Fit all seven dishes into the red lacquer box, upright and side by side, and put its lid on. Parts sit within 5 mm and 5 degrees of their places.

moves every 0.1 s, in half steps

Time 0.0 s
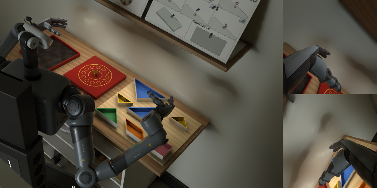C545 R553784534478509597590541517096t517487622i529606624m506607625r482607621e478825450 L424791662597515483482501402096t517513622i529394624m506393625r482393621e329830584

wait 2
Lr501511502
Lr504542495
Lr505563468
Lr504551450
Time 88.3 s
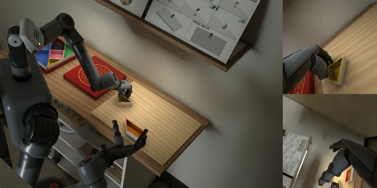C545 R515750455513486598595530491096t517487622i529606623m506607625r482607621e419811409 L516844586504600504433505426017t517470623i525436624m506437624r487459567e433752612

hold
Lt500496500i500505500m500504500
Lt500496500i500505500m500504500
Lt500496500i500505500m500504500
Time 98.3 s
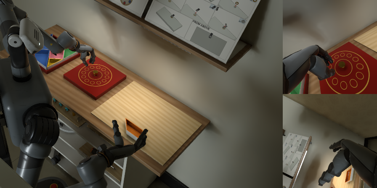C545 R515750455513487598595530491096t517487622i529606623m506607625r482607621e420812409 L467827633519597487433504426019t517471623i525435625m506435625r487460567e367731611

L589496413489500492500e575502531
L583500405492500493500e571512528
L576500399492500493500
L571498397492500493500
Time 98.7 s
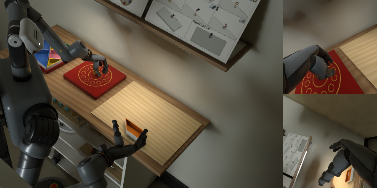C545 R515750455513487598595530491096t517487622i529606623m506607625r482607621e420812409 L485827612524595481433502426019t517471623i525435625m506435625r487460567e383733618

L564498394492500493500
L558502390492498493500e585518510
L554504386492498493500e591520505
L552502386492500493500e592526498
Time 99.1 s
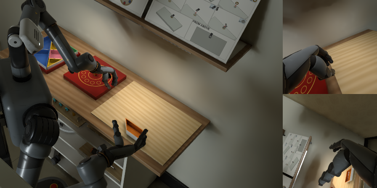C545 R515750455513487598595530491096t517487622i529606623m506607625r482607621e420812409 L499827588529592476434501425019t517471623i525435625m506435625r487460567e401737620

L550504387490500494500e592526494
L555506387490500494500e602532482
L561508391492500493500e606536471
L564508394492500493500e601536465
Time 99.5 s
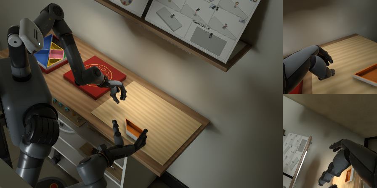C545 R515750455513487598595530491096t517487622i529606623m506607625r482607621e420812409 L511829564534589470434500425019t517471623i525435625m506435625r487460567e423744617

L570508396491500491500
L571512402492500493500e581562452
L563516414493498495500e564566454
L552516428493498495500e545568459
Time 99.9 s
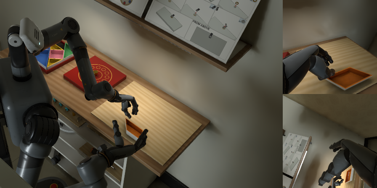C545 R515750455513487598595530491096t517487622i529606623m506607625r482607621e419811409 L526831542538585465434498425019t517471623i525435625m506435625r487460567e441756607

L539518448496500495500e530556466
L526514467497500495500
L515512484
L505508496
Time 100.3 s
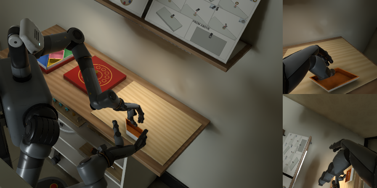C545 R515750455513487598595530491096t517487622i529606623m506607625r482607621e420812409 L533834534541584463434498425019t517471623i525435625m506435625r487460567e446764601

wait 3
L500500500
hold
hold
L501500502
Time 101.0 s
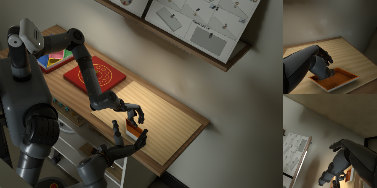C545 R515750455513486598595530491096t517487622i529606623m506607625r482607621e420812409 L533835534541583463434498425019t517471623i525435625m506435625r487460567e446765601

hold
hold
hold
L500504500
L500512500
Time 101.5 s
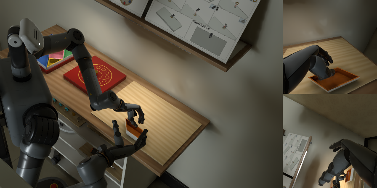C545 R515750455513486598595530491096t517487622i529606623m506607625r482607621e420812409 L533835534541583463434499425019t517471623i525435625m506435625r487460567e446765601

L498522501e493524499
L499530503e488538497
L499534503e491534495
L499532503e495526494
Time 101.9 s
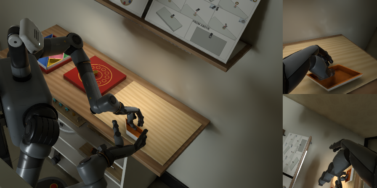C545 R515750455513487598595530491096t517487622i529606623m506607625r482607621e420812409 L533842535541583463434498425019t517471623i525435625m506435625r487460567e445771600

L498526501
L500516500
hold
hold
Lr500500502
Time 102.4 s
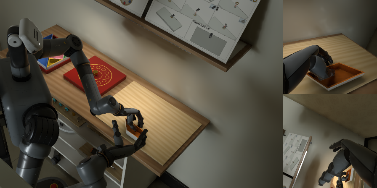C545 R514750455513486598595530491096t517487622i529606623m506607625r482607621e420812409 L533844535541584463434499425019t517471623i525435625m506435625r487460565e445773600

hold
Lt500499501i500503500m500503500
Lt500496501i499505500m500506500
Lt500496500i499505500
Lt500494500i499506500m500506500
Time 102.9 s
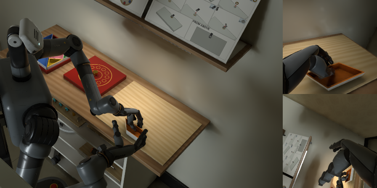C545 R514750455513486598595530491096t517487622i529606623m506607625r482607621e420812409 L533844535540584463434499425012t517468624i525439625m506440625r487460565e445773600

Lt500494500i499506500m500506500
Li499506500m500506500
Lt500495500i499506500m500505500
Lt500497499i500503499m500501499
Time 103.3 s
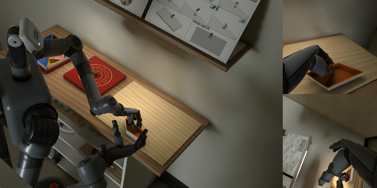C545 R514750455513486598595530491096t517487622i529606623m506607625r482607621e420812409 L533844535541584463434499425001t517463624i524445626m506446626r487460565e445773600

Lt502484494i499508496m500508495r500499500
Lt504470485i499515492m500515491r500500498
Lt506461477i498521489m500520488r500500497
L497502499r500500497
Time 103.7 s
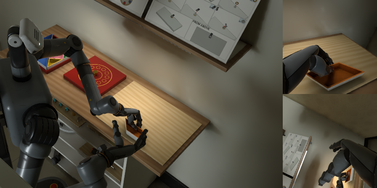C545 R515750455513486598595530491096t517487622i529606623m506607625r482607621e420812409 L533844535540584463434499425000t516461623i524447624m506447624r487459563e445773600

L498492501r500500497
L498478501500498500500t507463479r500500497
L500462500t506468484i499517492m500516491
L500452504500494500500t505473487i499515493m500514492r500499497e503472510
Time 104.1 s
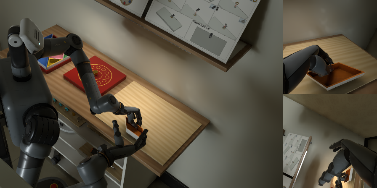C545 R515750455513487598595530491096t517487622i529606623m506607625r482607621e420812409 L533840535541584464435499424000t516460623i524447624m506447624r487459559e444771601

L502446513500490500500t505471486i499516493m500515492e503470510
L506452522500480500500t506468483i499518491m500517490r500499498e503478505
L508460531500470500500t506464480i498520490m500518489r500499499e504488500
L509472542498462501500t507463478i498521489m500519488e505506493
